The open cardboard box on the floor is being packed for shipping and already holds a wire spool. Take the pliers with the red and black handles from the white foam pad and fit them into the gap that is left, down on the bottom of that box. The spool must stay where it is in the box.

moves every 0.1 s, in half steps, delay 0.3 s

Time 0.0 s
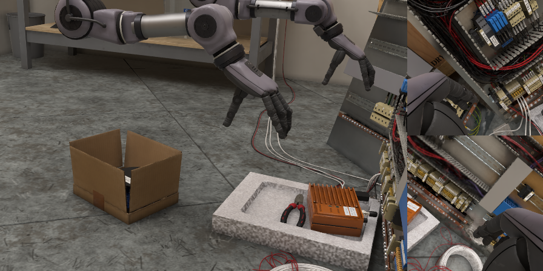C520 R532578484500600500596500472096t515488623i526605624m505606625r484606622l460602603e436533525 L607577586500600500404500528096t515512623i526395624m505394625r484394622l460398603e505522610

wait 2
Rr501490501l500498501
Rr504458494l505476507
Rr505437467l511447495
Rr504448447l512439467
Rr501477457l507461453
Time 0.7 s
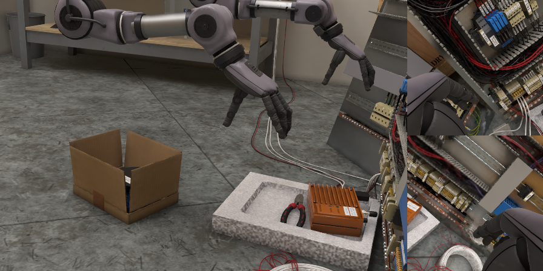C520 R532578484500600500596500472096t515488623i526605624m505606625r484600622l461600604e436533525 L607577586500600500404500528096t515512623i526395624m505394625r484394622l460398603e505522610

Rr500496478l502489465
Rr500499493l499502485
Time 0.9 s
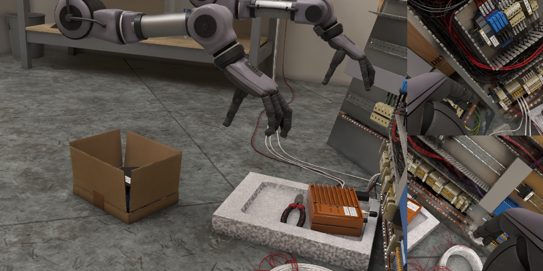C520 R532578484500600500596500472096t515488623i526605624m505606625r489551604l469562606e436533525 L607577586500600500404500528096t515512623i526395624m505394625r484394622l460398603e505522610

Rr500500495l500501494
R487516501500508500500t500503501i500497501m500496500
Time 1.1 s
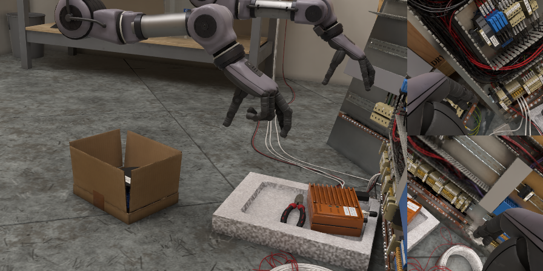C520 R532578484500600500596500472096t515488623i526605624m505606625r489540573l473536570e436533525 L607577586500600500404500528096t515512623i526395624m505394625r484394622l460398603e505522610

R466544501500522500500t500507501i499493501m500493500r500501498
R449562504500530500500t500510501i499490501m500490500
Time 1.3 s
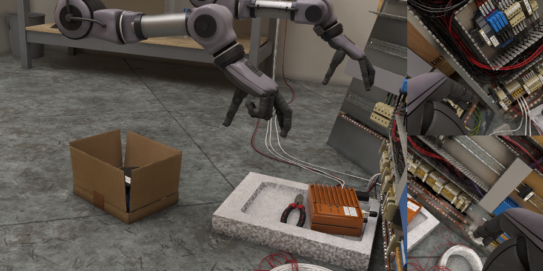C520 R532578484500600500596500472096t515488623i526605624m505606625r489539569l473538563e436533525 L607577586500600500404500528096t515512623i526395624m505394625r484394622l460398603e505522610

R445566504500534500500t500511501i499490500m500489500
R446566503500534500500t500510500i499490500m500489500
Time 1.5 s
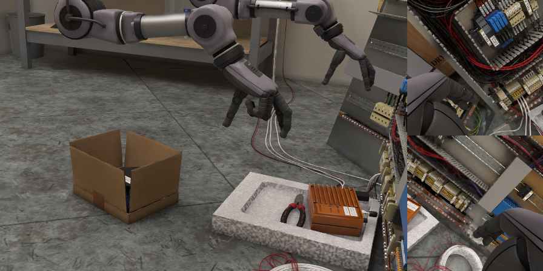C520 R531580484500600500595500467096t515489623i526604625m505604625r489540567l473538560e433533527 L607576586500600500404500528096t515512623i526395624m505394625r484394622l460398603e505522610

R450564501500532500500t500511500i499490500m500489500
R447566500500534500500t500511500i499489500m500489500
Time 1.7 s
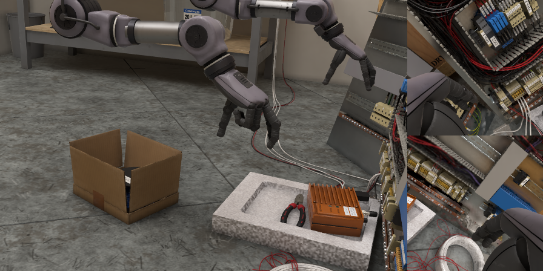C520 R525587485500600500590500456086t515496624i525596626m505598625r489540566l473537560e429533530 L607577586500600500404500528096t515512623i526395624m505394625r484394622l460398603e505522610

R447566500498534501500t500511500i499490500m500489500
R448566502498534501500t500511500i499490500m500489500
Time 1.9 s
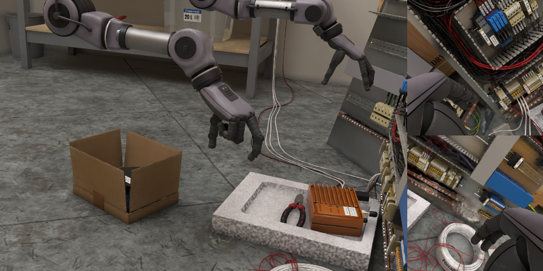C520 R519594485500600500584500445073t515502625i524590626m505591625r489540566l473537560e426532533 L606577586500600500404500528096t515512623i526395624m505394625r484394622l460398603e505522610

R448564502500532500500t500510500i499490500m500489500
R448564502499532498500t500509500i499489500m500489500
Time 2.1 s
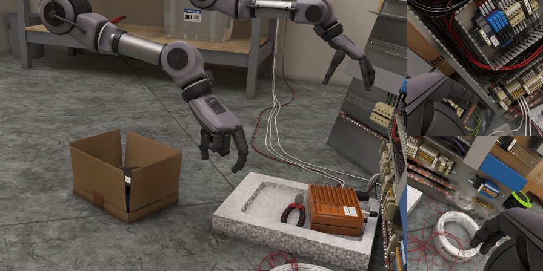C520 R513601485500600500576500435059t515509625i524583626m505584625r489540566l473537560e423532534 L607577586500600500404500528096t515512623i526395624m505394625r484394622l460398603e505522610

R449564499499534498500t500509500i499494500m500495500
R463546500500526500500t500508500i499494500m500495500
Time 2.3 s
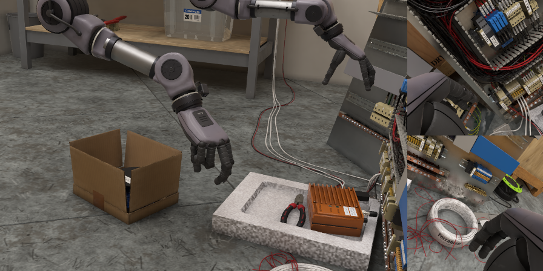C520 R508609485500600500567500426046t515516625i523577626m505577625r489540566l473537560e422532535 L607577586500600500404500528096t515512623i526395624m505394625r484394622l460398603e505522610

R482522501t500504500i500496500m500496500
Rt500501500m500499500
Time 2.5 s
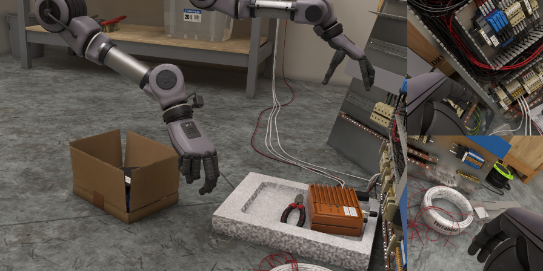C520 R502616485500600500558500419034t515521625i523570626m505570625r489540566l473537560e421531535 L607577586500600500404500528096t515512623i526395624m505394625r484394622l460398603e505522610

Rt500509497i499494498m500495498r500500498l500500499
Rt500502500i500499500m500499500r500500499
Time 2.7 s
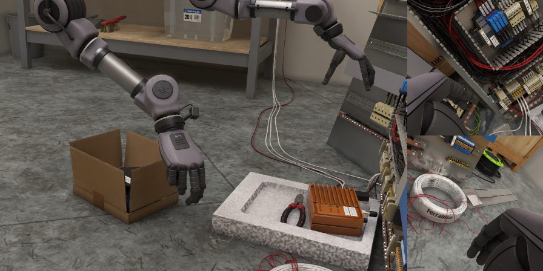C520 R498620485500600500551500414027t515526625i522568626m505568625r489540566l473537560e421531535 L606577586500600500404500528096t515512623i526395624m505394625r484394622l460398603e505522610

Rr500500501
Rr500500501 B500500501
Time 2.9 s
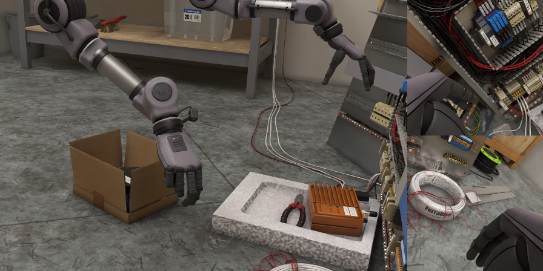C520 R498620486500600500551500414025t515527625i522566626m505567625r489540566l473537560e421531535 L607577586500600500404500528096t515512623i526395624m505394625r484394622l460398603e505522610

Ri500501500l500500501 B501499507
B501497518
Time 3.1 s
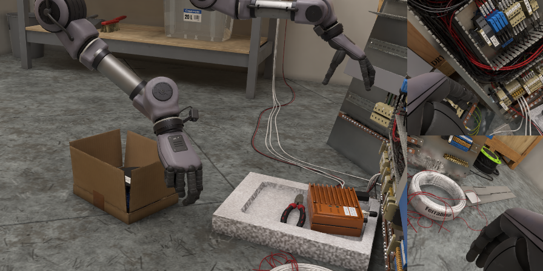C520 R498620485500600500551500414019t515531624i522564625m505565625r489540565l473537559e421531535 L607577586500600500404500528096t515512623i526395624m505394625r484394622l460398603e505522610

B502494531
B503492542
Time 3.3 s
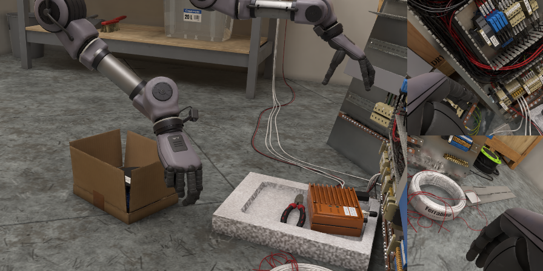C520 R499620486500600500551500414021t515529625i522565626m505565625r489540566l473537559e422531535 L606577586500600500404500528096t515512623i526395624m505394625r484394622l460398603e505522610

B505491553
B506489562
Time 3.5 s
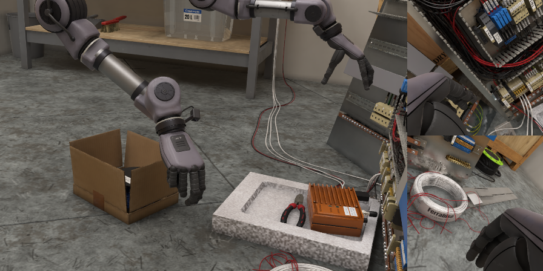C520 R502620487500600500554500416022t515528625i522565626m505565625r489540566l473537560e424531533 L607577591500600500403500525096t515512623i526395624m505394625r484394622l460398603e504522612

B506488568
B506487574
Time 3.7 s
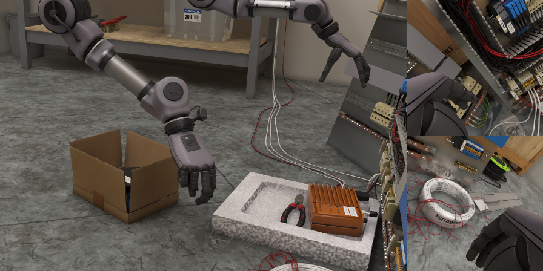C520 R509620489500600500560500420022t515528625i522565626m505565625r489540566l473537560e429531529 L606577600500600500402500518096t515512623i526395624m505394625r484394622l460398603e502522614

B506487578
B507486579
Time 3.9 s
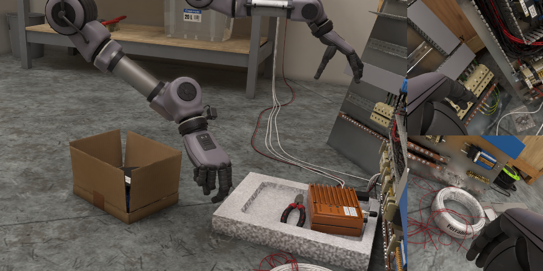C520 R518620493500600500567500426022t515528625i522565626m505565625r489540566l473537560e435531525 L604577612500600500400500509096t515512623i526395624m505394625r484394622l460398603e499522617

B507486578
B506487574
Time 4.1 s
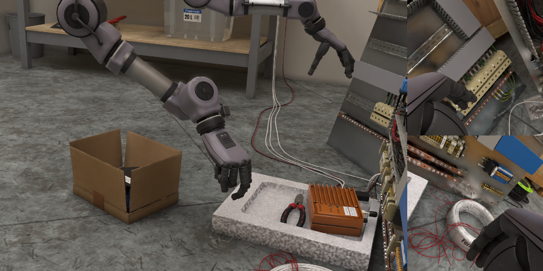C520 R529620498500600500575500434022t515528625i522565626m505565625r489540566l473537560e442531521 L601577627500600500400500497096t515512623i526395624m505394625r484394622l460398603e496522620

B505489566
B505490561
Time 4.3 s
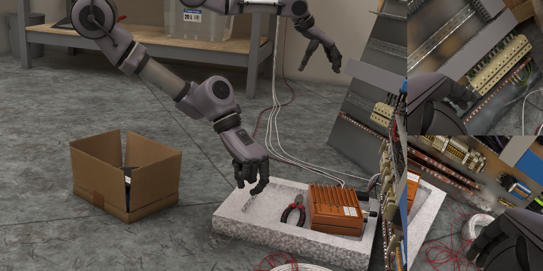C520 R539620506500600500583500444022t515528625i522565626m505565625r489540566l473537560e451531518 L595577643500600500401500485096t515512623i526395624m505394625r484394622l460398603e491522622

B505491552
B504492542
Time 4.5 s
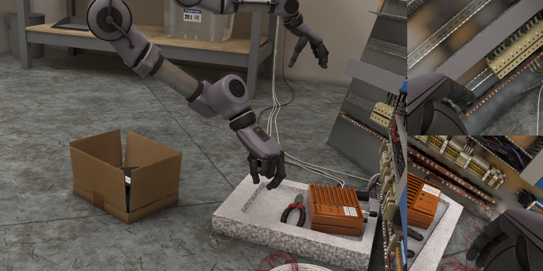C520 R548620513500600500588500453022t515528625i522565626m505565625r489540566l473537560e458531516 L588576655500600500403500474096t515512623i526395624m505394625r484394622l460398603e488522624

B502494531
B501497519
